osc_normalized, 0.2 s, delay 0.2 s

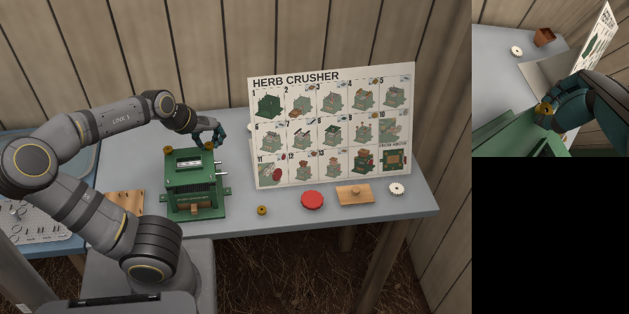R 402 -104 142, 0 0 -100, 36 -93 0, 17, tips 13 24 104, 19 53 105, 4 54 105. Base. Camera -371 -164 956, 66 0 -75, -6 -100 -5

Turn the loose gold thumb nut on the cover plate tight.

[-0.003, -0.006, -0.005, -0.006, -0.006, -0.572, 0.95, 0.000, 0.000, 0.000, -0.001, 0.007, 0.002, 0.000, 0.000, 0.000, 0.000, 0.000, 0.000]
